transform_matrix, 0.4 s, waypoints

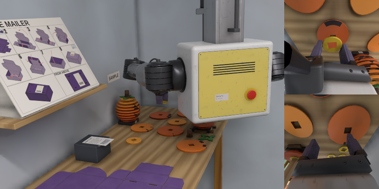R 596 -69 73, -1 0 -100, 91 -42 0, 80. L 663 59 97, -1 -1 -100, -71 71 0, 51. Base. Camera -1103 532 592, 95 -19 -24, -21 -98 -5
right matrix: 0.424 0.906 -0.005 0.596 0.906 -0.424 -0.003 -0.069 -0.005 -0.003 -1.000 0.073; gripper: 0.080
left matrix: -0.706 -0.708 -0.005 0.663 -0.708 0.706 -0.006 0.059 0.008 -0.001 -1.000 0.097; gripper: 0.051
base: 0.000 0.000 0.000

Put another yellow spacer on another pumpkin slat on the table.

right matrix: 0.319 0.948 0.006 0.625 0.948 -0.319 -0.003 -0.054 -0.001 0.007 -1.000 0.064
left matrix: -0.761 -0.649 0.002 0.674 -0.649 0.761 0.000 0.077 -0.001 -0.001 -1.000 0.094; gripper: 0.047
